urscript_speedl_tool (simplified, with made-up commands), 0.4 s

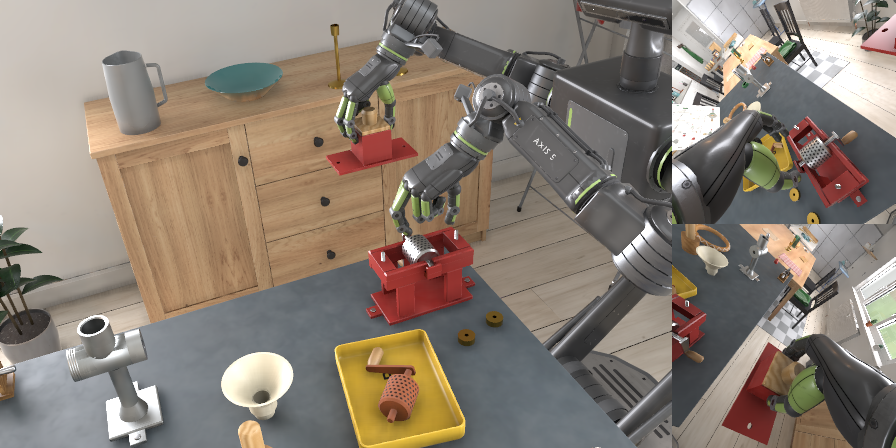R 16 554 1109, 0 100 0, -94 0 -35, 52, tips 15 11 124, 24 78 125, 6 79 125, -10 43 56, -22 42 51. L 96 597 864, -1 100 0, 98 1 21, 56, tips 15 -11 124, 24 -82 125, 6 -83 125, -10 -40 66, -22 -39 59. Base. Camera 779, -5 56 82, 100 8 0

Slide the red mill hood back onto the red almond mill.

right: speedl(in_tool([0.237, 0.014, -0.002, 0.00, 0.00, 0.00]), a=5)
right: rq_move(155)
right: set_thumb([0.000, 0.000, 0.000])
right: set_index([0.000, 0.000, 0.000])
right: set_middle([0.000, 0.000, 0.000])
right: set_ring([0.000, 0.000, 0.000])
right: set_little([0.000, 0.000, 0.000])
left: speedl(in_tool([-0.112, 0.024, 0.010, 0.00, 0.01, 0.71]), a=5)
left: rq_move(105)
left: set_thumb([0.000, 0.000, 0.000])
left: set_index([0.000, 0.000, 0.000])
left: set_middle([0.000, 0.000, 0.000])
left: set_ring([0.000, 0.000, 0.000])
left: set_little([0.000, 0.000, 0.000])
set_base([0.000, 0.000, 0.000])
